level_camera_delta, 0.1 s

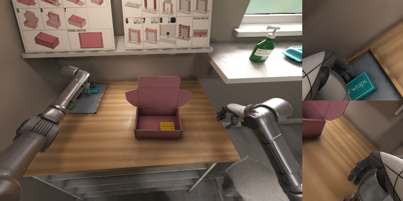R 370 551 394, 0 100 0, -31 0 95, 36, tips 14 25 134, 25 77 135, 7 77 135, -11 77 132. L -408 589 693, 0 100 0, 9 0 -100, 62, tips 12 -12 134, 25 -90 135, 6 -90 135, -11 -91 131. Base. Head 2 45. Camera 1373, 0 71 71, 100 0 0

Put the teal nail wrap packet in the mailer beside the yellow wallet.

R500500500500500500501t500500500i500501500m500500500r500500500 L500500500500500500498t500498500i500502500m500502500r500502500 B500500500
